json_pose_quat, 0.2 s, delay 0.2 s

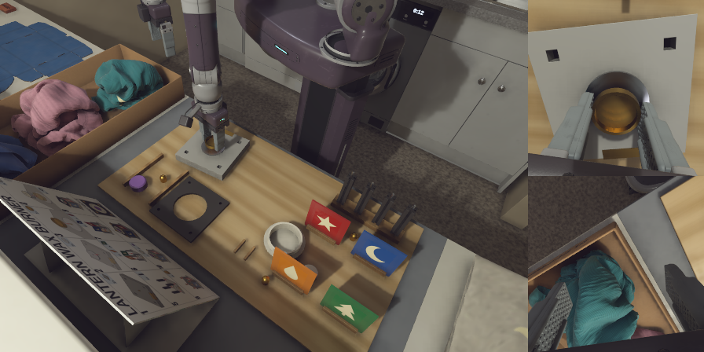R 313 -289 206, 0 0 -100, 0 100 0, 94. L 318 10 62, -1 1 -100, 21 -98 -1, 45. Base. Camera 595 617 720, -39 -50 -78, -83 56 6
{"right": {"position": [0.313, -0.289, 0.206], "rotation": [0.001, 0.000, -1.000, 0.000], "gripper": 0.094}, "left": {"position": [0.318, 0.010, 0.062], "rotation": [0.003, -0.994, -0.106, 0.002], "gripper": 0.045}, "base": [0.000, 0.000, 0.000]}

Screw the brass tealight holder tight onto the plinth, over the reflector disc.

{"right": {"rotation": [0.000, 0.000, -1.000, 0.001]}, "left": {"position": [0.318, 0.010, 0.064], "rotation": [0.000, -0.984, 0.178, 0.006], "gripper": 0.060}}
